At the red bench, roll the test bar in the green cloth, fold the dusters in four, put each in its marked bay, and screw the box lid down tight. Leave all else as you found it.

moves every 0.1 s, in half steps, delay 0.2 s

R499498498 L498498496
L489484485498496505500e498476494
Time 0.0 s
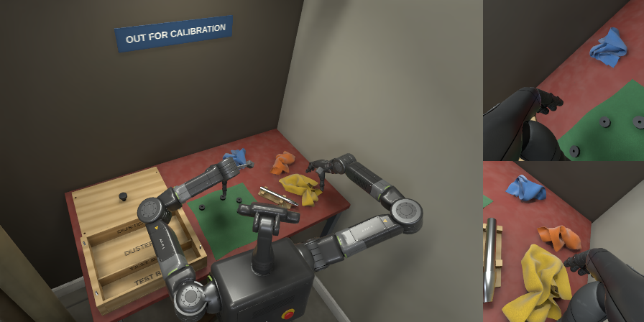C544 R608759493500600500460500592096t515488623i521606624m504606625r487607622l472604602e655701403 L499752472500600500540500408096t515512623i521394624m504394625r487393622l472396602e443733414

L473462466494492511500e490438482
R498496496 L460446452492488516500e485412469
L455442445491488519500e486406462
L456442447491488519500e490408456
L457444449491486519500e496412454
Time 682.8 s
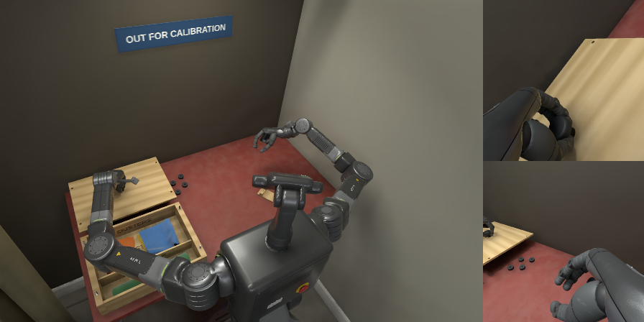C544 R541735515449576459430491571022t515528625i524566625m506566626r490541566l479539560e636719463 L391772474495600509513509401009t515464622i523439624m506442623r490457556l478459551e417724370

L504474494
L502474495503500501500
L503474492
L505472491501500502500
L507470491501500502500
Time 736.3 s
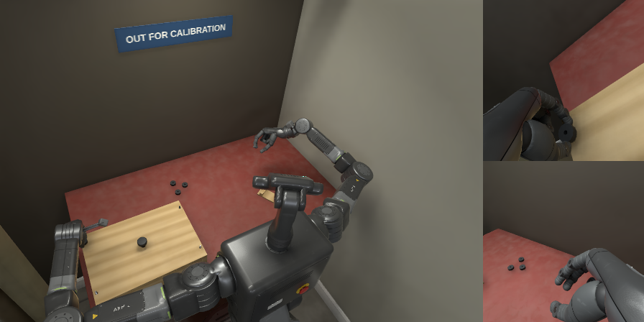C544 R541735515449576460430491571022t515528625i524566625m506566626r490541566l479539560e635719463 L377767405500600500553500415007t506468624i525438625m507455569r490458561l479460555e416711311

Lt495500500i504500500
Lt495501500i503498500
L500500500t499504499i500496499
Lt507507500i493493500
Lt515508500i487492500
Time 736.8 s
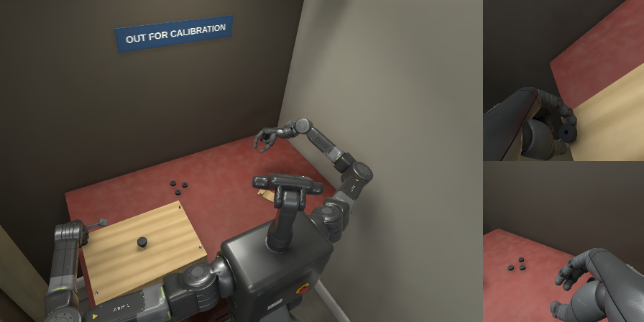C544 R541735515449576460430491571022t515528625i524566625m506566626r490541566l479539560e635719463 L376767405500600500553500415005t498467624i532439625m507455569r490458561l479460555e416711311

Lt516506500i485494500
Lt511501499i490500499
Lt505494499i496506499
Lt502489498i501512498
Lt501488498i502512498
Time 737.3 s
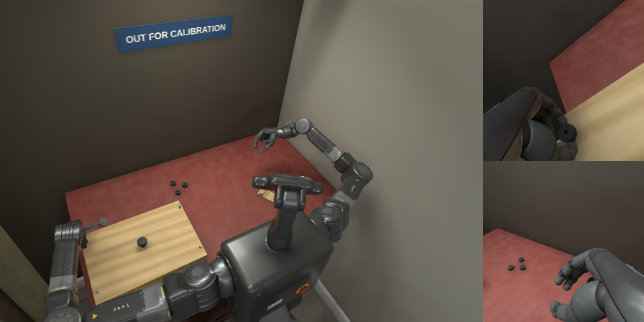C544 R541735515449576460430491571022t515528625i524566625m506566626r490541566l479539560e635719463 L377768405500600500553500415015t516474624i515431625m507455569r490458561l479460555e416711311

Lt498490498
Lt497490498i503511498
Lt496489497i504511497
Lt495488497i504511497
Lt496487497i505512496
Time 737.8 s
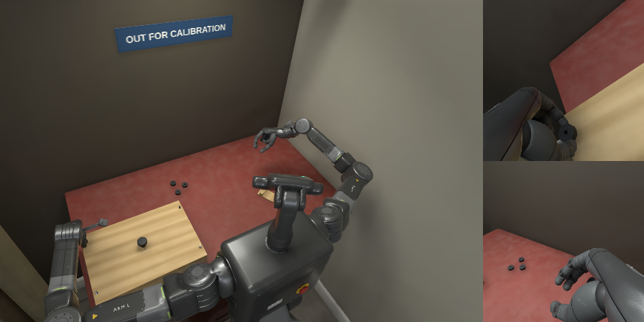C544 R541735515449576460430491571022t515528625i524566625m506566626r490541566l479539560e635719463 L377767405500600500553500415011t515471624i517435625m507455569r490458561l479460555e416711311

Lt496486498i504513497
Lt497485498i503513497
Li501513497
Lt501486498
Lt496498500i504501500
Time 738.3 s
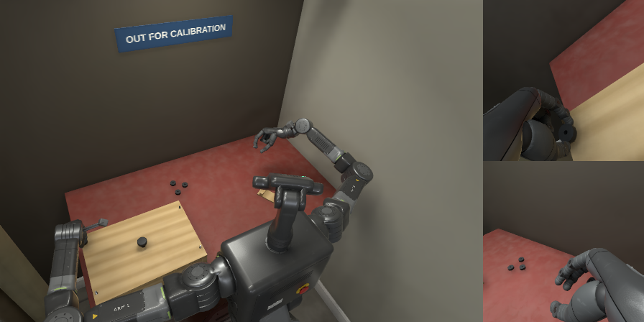C544 R541735515449576460430491571022t515528625i524566625m506566626r490541566l479539560e635719463 L377767405500600500553500415006t504468624i526439625m507455569r490458561l479460555e416711311

Lt495501500i505498500
Lt497503500i503497500
Lt504506500i497494500
Lt512508500i489492500
Lt516507500i484493500
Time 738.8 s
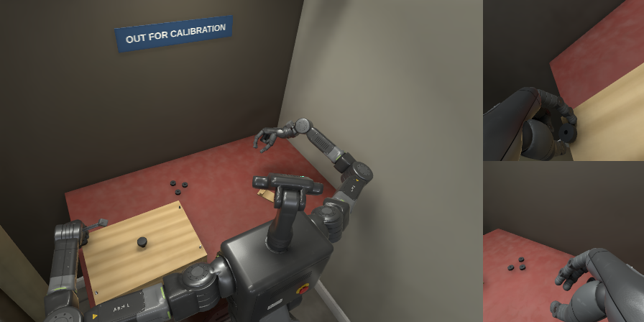C544 R541735515449576460430491571022t515528625i524566625m506566626r490541566l479539560e635719463 L376768405500600500553500415006t499468624i532438625m507455569r490458561l479460555e416711311

Lt513503499i487497499
Lt507497499i494504499
Lt503491498i500510498
Lt501488498i502513498
Lt498489498
